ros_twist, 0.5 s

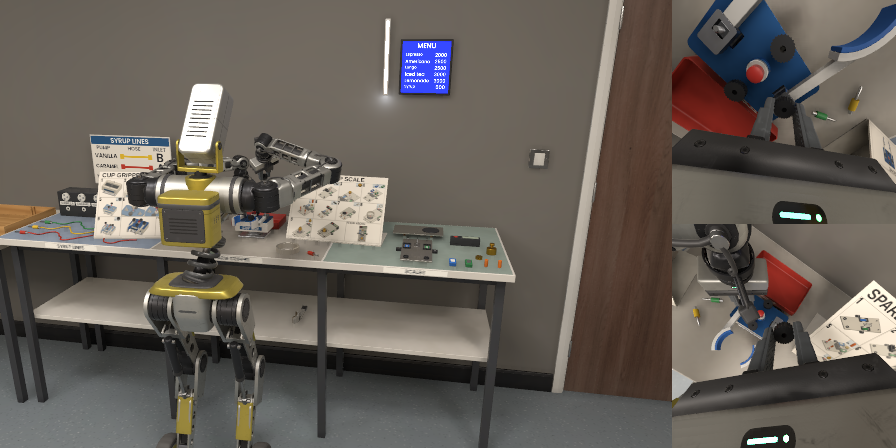R 491 -95 1145, 64 19 -74, 61 -72 34, 25. L 557 28 976, 1 0 -100, -60 80 0, 26. Base. Camera -1620 -679 1591, 95 13 -29, 13 -99 1

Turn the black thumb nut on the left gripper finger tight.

right_twist: {linear: {x: 0.000, y: 0.000, z: 0.000}, angular: {x: 0.00, y: 0.00, z: 0.00}}
right_gripper: {position: 0.000}
left_twist: {linear: {x: 0.000, y: 0.000, z: 0.000}, angular: {x: 0.00, y: 0.01, z: -0.29}}
left_gripper: {position: 0.039}
cmd_vel: {linear: {x: 0.000, y: 0.000}, angular: {z: 0.000}}
